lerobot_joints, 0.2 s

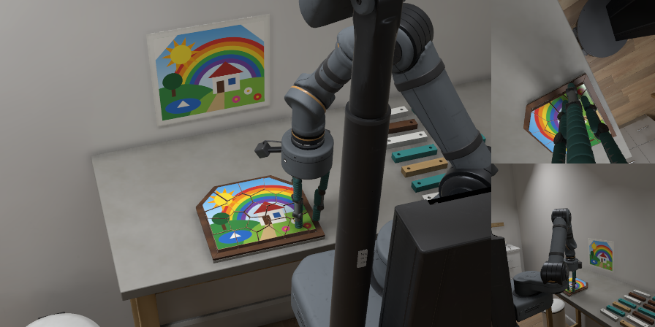R joints 63 -104 29 117 -9 38 107, 380 80 815, 0 1 -100, -97 -24 0, 34. Torso joints 676. Base. Camera -728 488 1947, 74 -19 -64, -27 -96 -2
{"j1.pos": 62.6, "j2.pos": -103.9, "j3.pos": 29.4, "j4.pos": 117.2, "j5.pos": -9.4, "j6.pos": 38.3, "j7.pos": 107.0, "grip.pos": 26, "t1.pos": 676.1, "forward.pos": 0.0, "left.pos": 0.0, "turn_left.pos": 0.0}

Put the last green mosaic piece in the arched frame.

{"j1.pos": 62.2, "j2.pos": -103.5, "j3.pos": 28.2, "j4.pos": 117.2, "j5.pos": -9.8, "j6.pos": 39.9, "j7.pos": 106.7, "grip.pos": 34, "t1.pos": 676.1, "forward.pos": -0.2, "left.pos": 0.0, "turn_left.pos": 0.0}
